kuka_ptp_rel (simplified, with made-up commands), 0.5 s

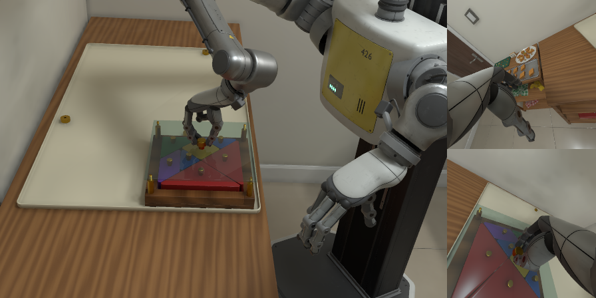R joints 109 35 -95 111 -98 96 -38, 497 -54 110, 0 -1 -100, 68 -73 1, 14, tips 16 33 134, 26 65 135, 7 63 134, -12 46 60. L joints 50 121 -44 141 84 -50 53, 472 423 234, 0 0 -100, -100 0 0, 104, tips 9 10 133, 25 -112 135, 6 -113 135, -11 -113 131. Torso joints 627. Base. Camera 943 894 810, -39 -72 -57, -90 43 6

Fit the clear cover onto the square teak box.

R: PTP_REL {A1 -0.91, A2 -0.55, A3 -0.58, A4 -0.03, A5 -1.00, A6 -0.42, A7 0.67}
R: GRIP(0.1)
R: SET_thumb({thumb_x -1.0, thumb_y -10.4, thumb_z 3.7})
R: SET_index({index_x 0.7, index_y 6.0, index_z 2.3})
R: SET_middle({middle_x 0.5, middle_y 4.6, middle_z 2.3})
